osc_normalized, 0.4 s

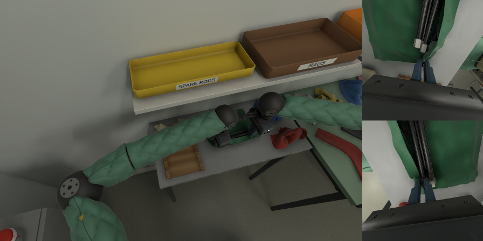R 715 -172 40, 0 0 -100, 100 10 0, 12. L 700 8 39, 0 0 -100, -100 -10 0, 7. Base. Camera 417 211 748, 52 -9 -85, -21 -98 -3

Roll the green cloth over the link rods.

[0.054, 0.006, -0.004, 0.006, 0.004, 0.000, 0.70, 0.049, -0.051, 0.010, 0.002, 0.003, 0.000, 0.75, 0.000, 0.000, 0.000]
